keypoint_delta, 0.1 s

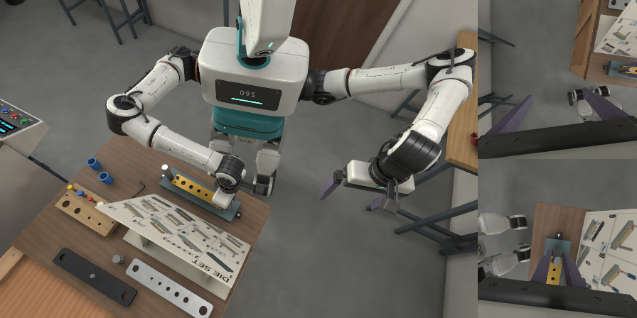R -5 809 266, 0 100 0, -46 -1 -89, 30. L 320 613 213, 0 100 0, -98 0 19, 128. Base. Camera 910, 3 88 48, 100 -4 0

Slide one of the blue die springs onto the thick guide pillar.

R500472500500500500500500500 L500500500 B500500500
